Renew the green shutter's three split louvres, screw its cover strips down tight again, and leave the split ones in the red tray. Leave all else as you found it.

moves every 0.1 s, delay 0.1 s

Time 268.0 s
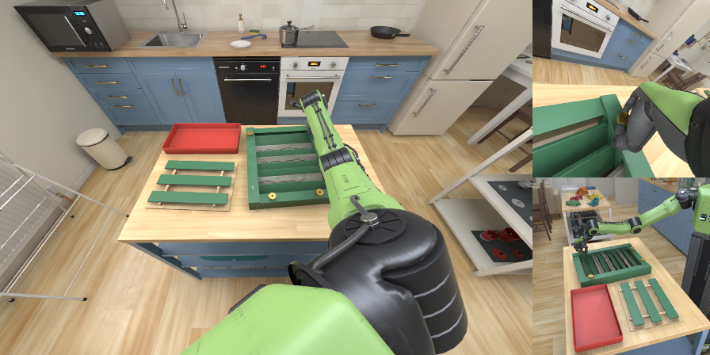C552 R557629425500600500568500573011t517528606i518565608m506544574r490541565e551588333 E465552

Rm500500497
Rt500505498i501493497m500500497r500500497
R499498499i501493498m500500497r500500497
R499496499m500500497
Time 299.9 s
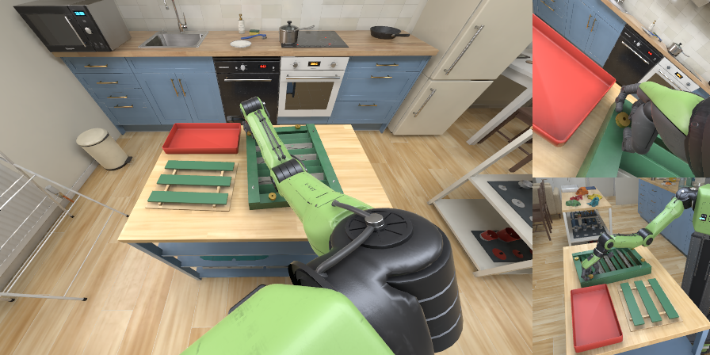C552 R483629418500600500491500600011t504529606i530566608m507544574r490541567e517595329 E465552

Rt512497500i488503500
Rt507500500i492499500
Rt503504499i497495499
Rt501507499i500492499
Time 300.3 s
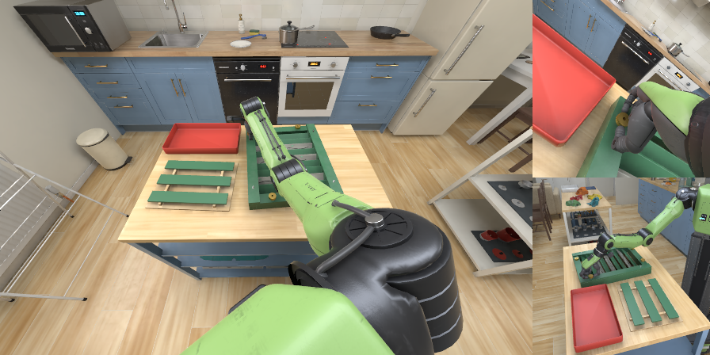C552 R483629418500600500491500600015t517526606i517569608m507544574r490541567e517595329 E465552

Rt499506499i501493499
hold
Rt497505498i502495498
Rt497505498i504495498
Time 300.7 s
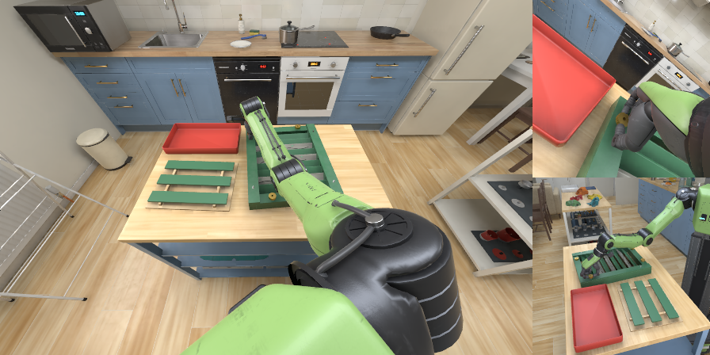C552 R483628418500600500491500600010t517530606i518565608m507544574r490541567e517595329 E465552

Rt496505498i505494498
Rt495506498i504494498
Rt495507498i503493498
Ri503493498
